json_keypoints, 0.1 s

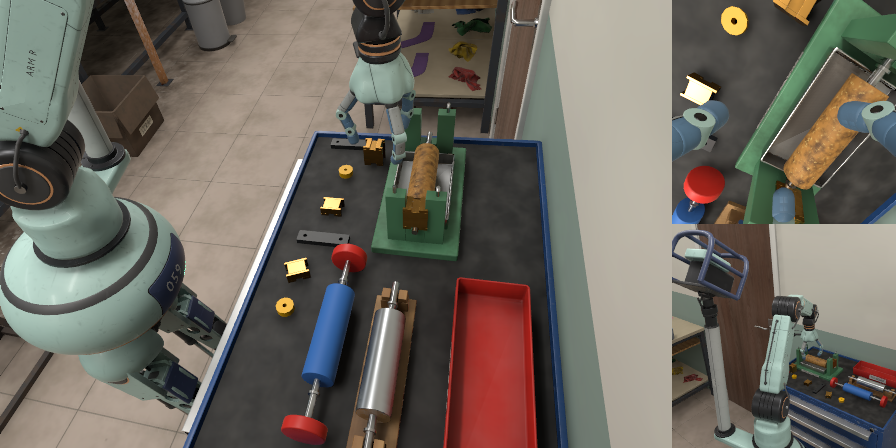R 526 98 1093, 0 1 -100, 99 -16 0, 84, tips 0 -51 147, 43 25 146, -43 25 146. Base. Camera 542 -523 1572, -13 67 -74, 99 6 -12
{"arm": {"points": [525.7, 96.9, 1213.3, 474.4, 106.5, 1093.3, 577.5, 90.3, 1093.3], "thumb": [0.0, -50.9, 146.8], "index": [43.1, 24.8, 146.4], "middle": [-43.4, 24.8, 146.5]}, "base": [0.0, 0.0, 0.000]}

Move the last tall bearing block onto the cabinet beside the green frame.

{"arm": {"points": [544.3, 37.4, 1220.3, 493.0, 46.5, 1100.4, 595.2, 29.5, 1100.2], "thumb": [0.0, -49.7, 146.8], "index": [43.2, 24.9, 146.3], "middle": [-43.2, 24.8, 146.6]}, "base": [-0.1, -0.1, 0.000]}
